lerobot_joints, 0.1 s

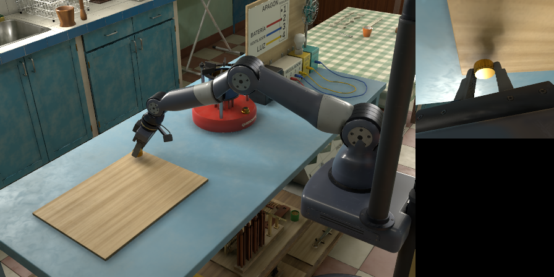R joints -14 77 34 4 42 -8, 791 192 41, 43 15 -89, -34 94 0, 35. Torso joints 535. Base. Camera -326 1210 970, 53 -68 -51, -80 -60 -4
{"j1.pos": -14.0, "j2.pos": 76.5, "j3.pos": 33.7, "j4.pos": 3.6, "j5.pos": 42.4, "j6.pos": -7.7, "grip.pos": 32, "t1.pos": 535.4, "forward.pos": 0.0, "left.pos": 0.0, "turn_left.pos": 0.0}

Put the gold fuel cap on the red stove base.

{"j1.pos": -13.7, "j2.pos": 72.1, "j3.pos": 35.0, "j4.pos": 3.6, "j5.pos": 45.6, "j6.pos": -7.9, "grip.pos": 1, "t1.pos": 535.5, "forward.pos": 0.0, "left.pos": 0.1, "turn_left.pos": 0.0}
